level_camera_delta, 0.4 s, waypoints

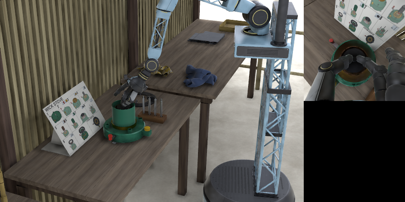R -163 1216 2509, -58 80 -16, -29 -2 96, 7, tips 0 -16 175, 30 97 176, 0 14 177, -30 95 176. Base. Camera 1420, 0 43 90, 100 0 0

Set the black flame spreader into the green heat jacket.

R500522500500500500493t500521489i500500500m500466482r500500500
